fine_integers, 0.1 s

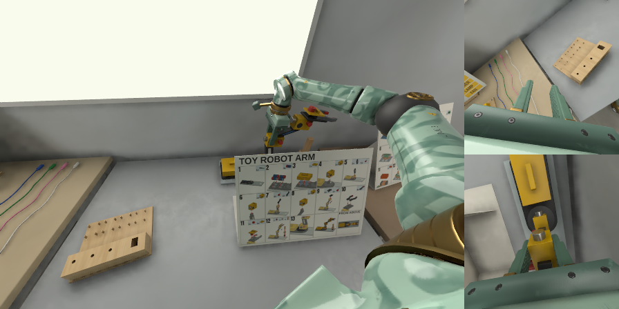R 556 -431 183, 5 9 -99, 92 -38 1, 38. L 513 421 286, 58 -41 -71, -82 -35 -46, 33. Base. Head -29 42. Camera 182 -41 561, 65 -37 -67, -49 -87 0
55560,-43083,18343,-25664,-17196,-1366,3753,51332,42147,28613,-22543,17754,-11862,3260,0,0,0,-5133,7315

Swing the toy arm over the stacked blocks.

55528,-43044,18388,-25644,-17016,-1417,5753,51335,42158,28610,-22543,17753,-11864,3260,1,4,-1,-5115,7315
